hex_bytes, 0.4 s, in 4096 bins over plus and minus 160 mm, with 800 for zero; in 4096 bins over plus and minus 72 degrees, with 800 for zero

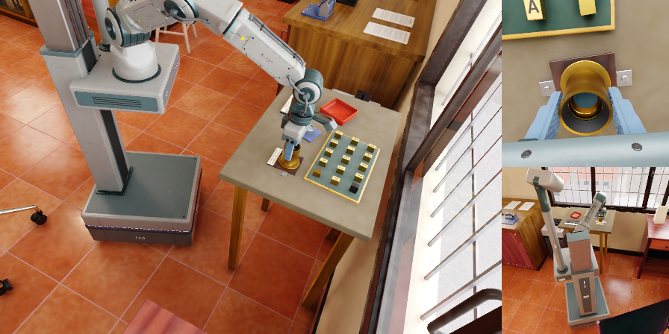R 183 662 689, 0 100 0, -48 0 -88, 49. Base. Camera 1516, 7 73 68, 100 -9 0

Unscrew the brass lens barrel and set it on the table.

7FF8006BC801804830A55800800800
